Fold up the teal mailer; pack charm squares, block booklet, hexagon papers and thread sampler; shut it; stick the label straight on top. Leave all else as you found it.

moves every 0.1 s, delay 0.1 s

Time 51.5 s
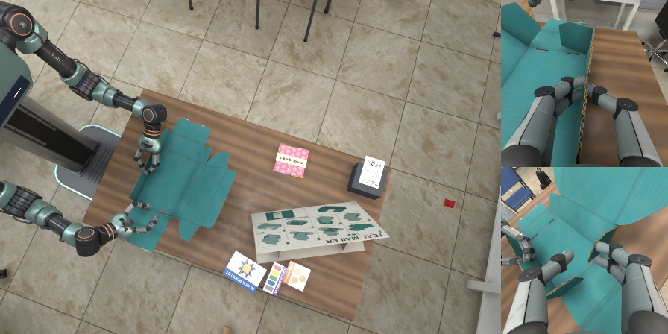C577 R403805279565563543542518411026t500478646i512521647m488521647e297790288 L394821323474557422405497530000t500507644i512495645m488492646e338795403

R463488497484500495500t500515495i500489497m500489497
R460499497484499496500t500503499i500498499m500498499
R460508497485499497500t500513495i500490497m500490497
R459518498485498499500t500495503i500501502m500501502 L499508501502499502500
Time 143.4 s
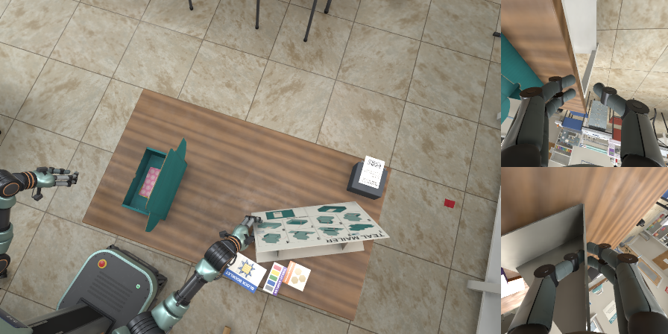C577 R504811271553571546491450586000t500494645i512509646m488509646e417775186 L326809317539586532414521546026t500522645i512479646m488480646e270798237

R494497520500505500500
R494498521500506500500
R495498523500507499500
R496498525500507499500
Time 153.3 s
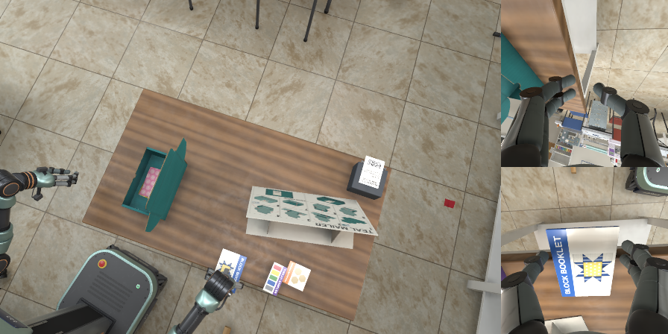C577 R473830217500600500406500534107t500437646i512561647m488561646e420773157 L326809317539586532414521546026t500522645i512479646m488480646e270798237

R496504493t500504501i500497501m500496501
Rt500501500i500497500m500497500
Rt500500501i500497501m500496501
Rt500508501i500491501m500490501
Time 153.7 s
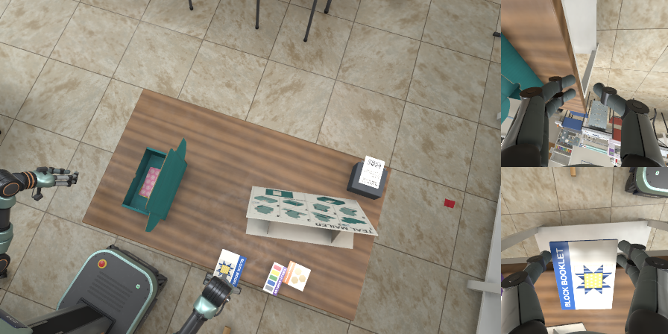C577 R472832216500600500406500534098t500440646i512556647m488555647e420773155 L326809317539586532414521546026t500522645i512479646m488480646e270798237

Rt500515501i500487501m500486501
Rt500516501
Rt500517500i500487500m500487500
Rm500486500
R499499499
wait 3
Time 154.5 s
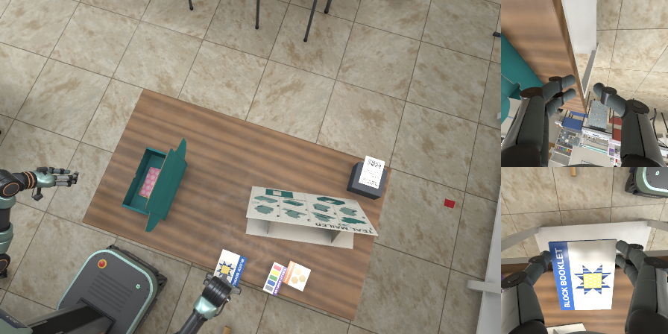C577 R472832215500600500406500534094t500442646i512553647m488553647e420773155 L326809317539586532414521546026t500522645i512479646m488480646e270798237

R499499499
hold
hold
R499497500
R499489500
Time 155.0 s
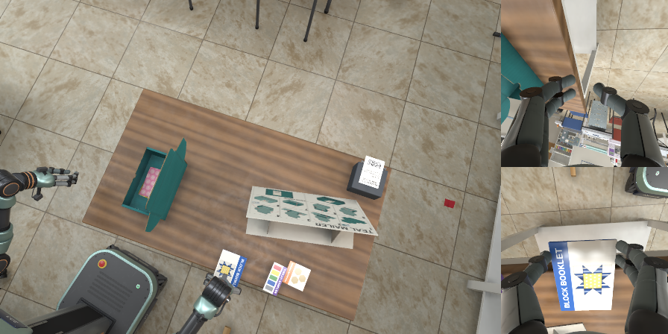C577 R472832215500600500406500534094t500442646i512553647m488553647e420773154 L326809317539586532414521546026t500522645i512479646m488480646e270798237

R498479499
R494471498499502499500
R488466497498507498500
R478461495498518496500
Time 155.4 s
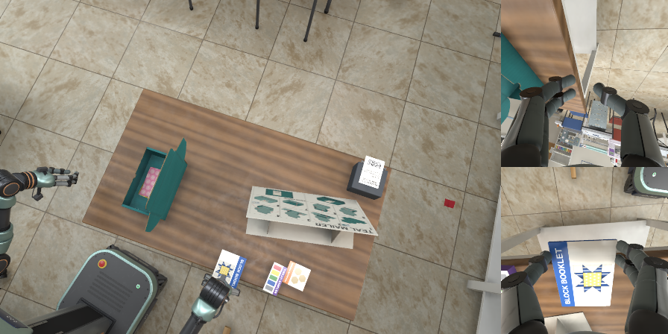C577 R470821215502600499407502538094t500442646i512553647m488553647e423769151 L326809317539586532414521546026t500522645i512479646m488480646e270798237

R469460493498527493500
R469457500499527494500
R476455512502521496500
R490457529507510498500
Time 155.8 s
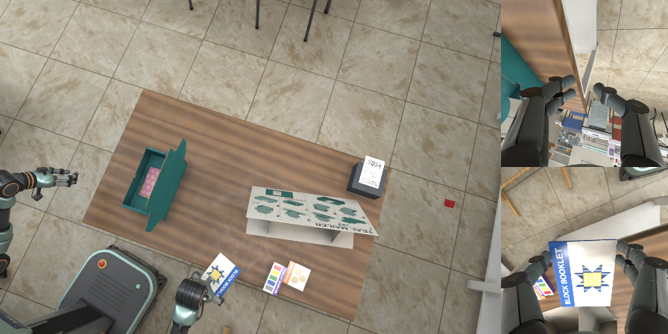C577 R459804216509600496427509567094t500442646i512553647m488553647e426763145 L326809316539586533414521546026t500522645i512479646m488480646e270798237

R501460542512502499500
R506461547515499500500
R506459548516500499500
R505458547516502499500
